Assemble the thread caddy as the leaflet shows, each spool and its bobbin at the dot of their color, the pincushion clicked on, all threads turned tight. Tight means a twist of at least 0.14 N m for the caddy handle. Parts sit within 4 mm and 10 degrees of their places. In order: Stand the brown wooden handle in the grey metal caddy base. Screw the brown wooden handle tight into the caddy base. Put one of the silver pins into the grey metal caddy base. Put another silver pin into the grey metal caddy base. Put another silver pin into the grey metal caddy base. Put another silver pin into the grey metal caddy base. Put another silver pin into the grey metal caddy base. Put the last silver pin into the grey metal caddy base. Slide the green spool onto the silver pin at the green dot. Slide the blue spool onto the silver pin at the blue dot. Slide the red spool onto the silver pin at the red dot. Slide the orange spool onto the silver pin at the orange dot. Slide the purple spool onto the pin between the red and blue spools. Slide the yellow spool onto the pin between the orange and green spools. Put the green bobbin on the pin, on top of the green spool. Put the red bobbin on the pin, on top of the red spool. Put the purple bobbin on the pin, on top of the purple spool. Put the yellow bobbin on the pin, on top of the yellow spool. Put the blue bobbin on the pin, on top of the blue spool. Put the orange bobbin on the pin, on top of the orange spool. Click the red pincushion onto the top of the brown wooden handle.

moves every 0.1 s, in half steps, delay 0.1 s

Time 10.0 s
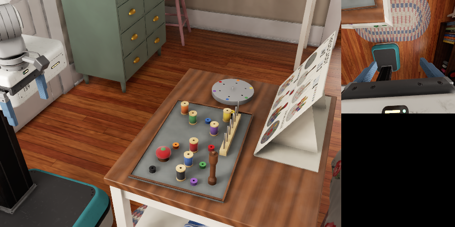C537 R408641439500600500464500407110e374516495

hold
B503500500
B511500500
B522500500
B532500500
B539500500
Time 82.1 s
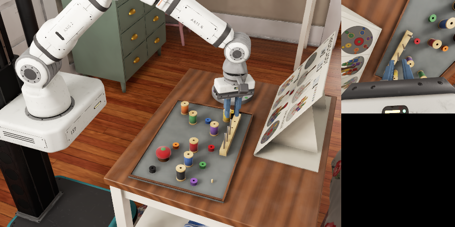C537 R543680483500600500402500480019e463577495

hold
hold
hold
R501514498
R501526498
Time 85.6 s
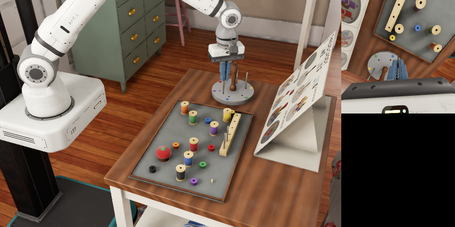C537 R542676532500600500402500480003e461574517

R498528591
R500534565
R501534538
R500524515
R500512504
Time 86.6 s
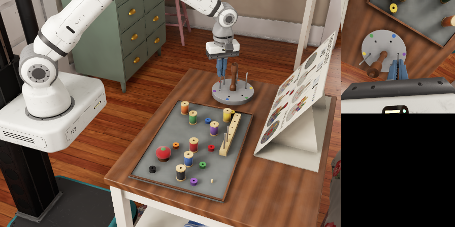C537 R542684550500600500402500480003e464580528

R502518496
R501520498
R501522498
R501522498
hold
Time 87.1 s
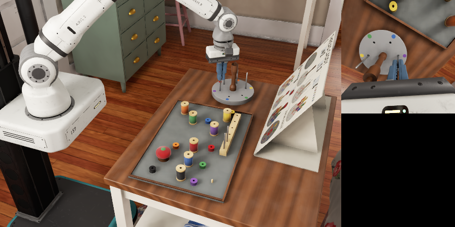C537 R542689550500600500402500480003e465581528

R501506498
hold
hold
R502502496500500500513
hold
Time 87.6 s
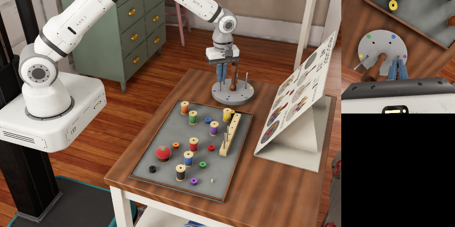C537 R542690550500600500402500480003e466582528

hold
hold
R501502498
hold
hold
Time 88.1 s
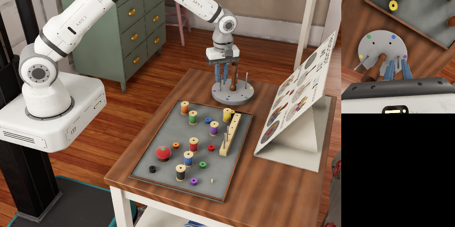C537 R542690550500600500402500480016e466582528

hold
R501476498
R500450496
R501434483
R499438462500500500503
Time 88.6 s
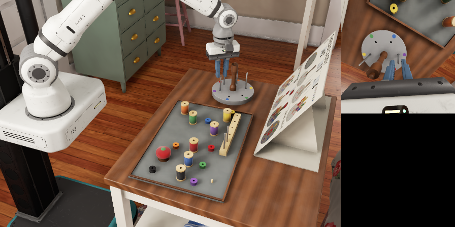C537 R542683550500600500402500480016e464580528

R501450431
R499464406499502502500
R499478391
R498488388
R497496386
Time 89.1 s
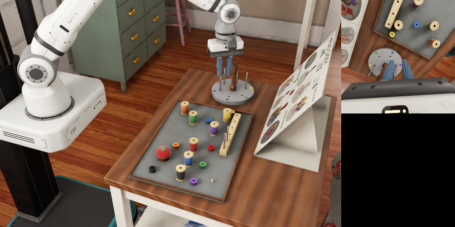C537 R541673532500600500402500481019e459573518

R497502386500502500500
R497508386
R499510386
R499514386
R498518388
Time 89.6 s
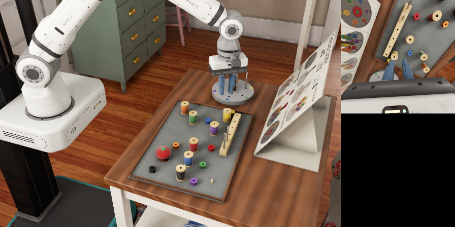C537 R540673500500600500402500481019e458571505

R498522393500502500500
R498526399
R500528419
R499526445
R500518474
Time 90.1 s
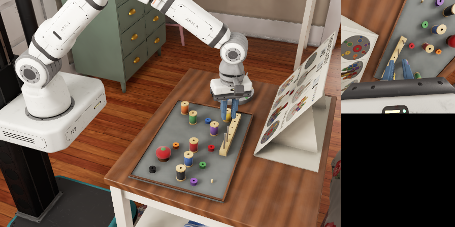C537 R539678478500600500402500482019e460575493

R500508489
hold
R501502498
hold
hold
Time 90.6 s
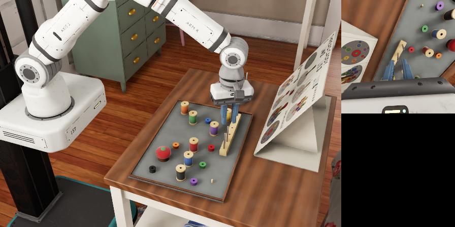C537 R539680474500600500402500482019e461576492

hold
R503504499
hold
hold
hold
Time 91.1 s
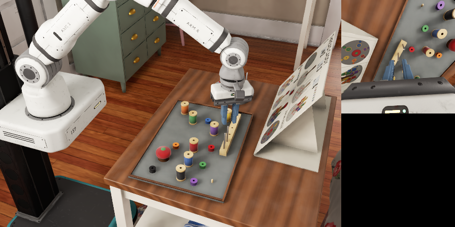C537 R540681475500600500402500482019e461576492

R501512498
R502526496
R500538496
R499542497
R501534498
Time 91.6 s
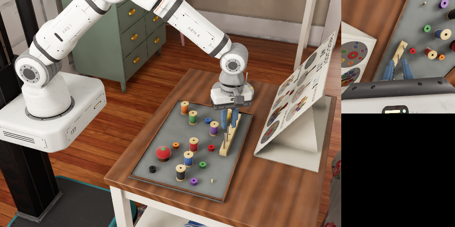C537 R540685474500600500402500482019e463578491

R501524498
hold
R501506498
hold
R501502498500500500481
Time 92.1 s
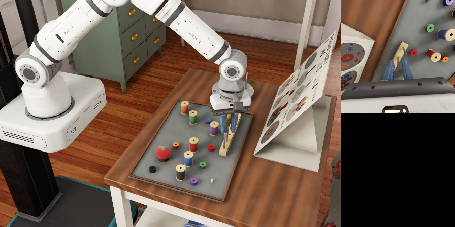C537 R540690475500600500402500482019e464580491

hold
hold
hold
hold
hold
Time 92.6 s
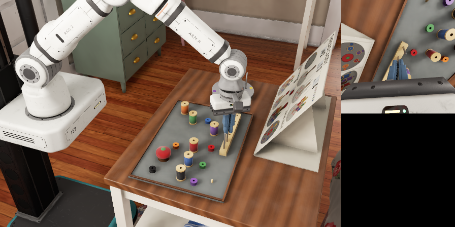C537 R539690475500600500402500482003e464579491

hold
hold
R501478498
R503454499
R503444503
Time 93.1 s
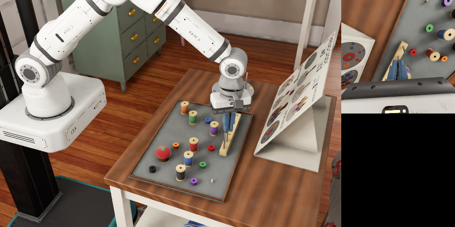C537 R540687475500600500402500482003e464579491

R505454513
R514472539
R525484565
R532494588
R535498597
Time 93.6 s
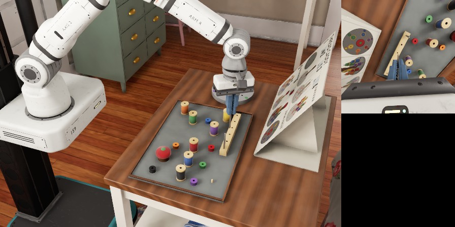C537 R542677482500600500402500482003e461575496

R535502602
R534504604
R535508602
R537508603
R535512602
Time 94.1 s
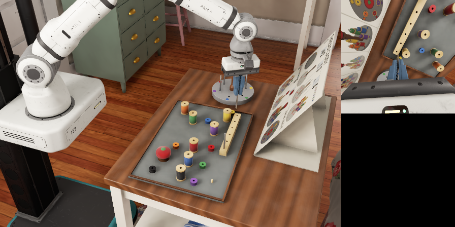C537 R552678511500600499402500482003e467580508

R535512602
R534516599
R532520592
R525524569
R516524544
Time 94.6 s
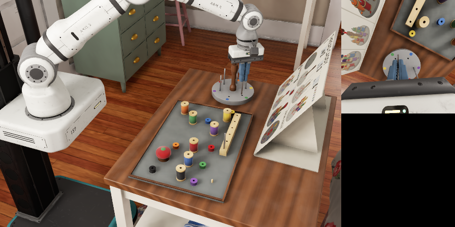C537 R559681535500600499402500482003e474590521

R507516518
R504506506
hold
R501502498
hold
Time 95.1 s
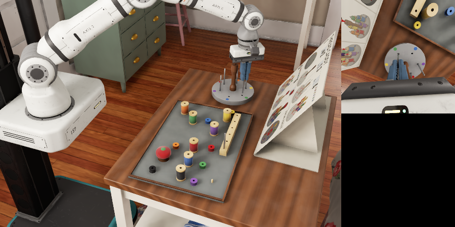C537 R562683542500600500402500482003e476594524

hold
hold
hold
hold
hold
